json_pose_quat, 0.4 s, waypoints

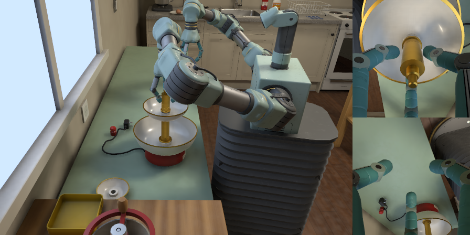R 406 -305 264, 0 0 -100, -72 70 0, 59, tips 0 -38 146, 32 19 146, -33 19 146. L 425 153 265, 0 0 -100, 70 72 0, 38, tips 0 27 147, 24 -14 147, -23 -13 146. Base. Camera 223 1095 733, 15 -85 -50, -98 -19 3
{"right": {"position": [0.406, -0.305, 0.264], "rotation": [0.001, 0.390, -0.921, -0.002], "gripper": 0.059, "thumb": [0.000, -0.038, 0.146], "index": [0.032, 0.019, 0.146], "middle": [-0.033, 0.019, 0.146]}, "left": {"position": [0.425, 0.153, 0.265], "rotation": [0.001, 0.375, 0.927, 0.001], "gripper": 0.038, "thumb": [0.000, 0.027, 0.147], "index": [0.024, -0.014, 0.147], "middle": [-0.023, -0.013, 0.146]}, "base": [0.000, 0.000, 0.000]}

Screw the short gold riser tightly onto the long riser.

{"right": {"thumb": [0.000, -0.036, 0.146]}, "left": {"position": [0.425, 0.153, 0.264], "rotation": [0.002, -0.174, 0.985, -0.002], "index": [0.023, -0.013, 0.147], "middle": [-0.022, -0.013, 0.146]}}
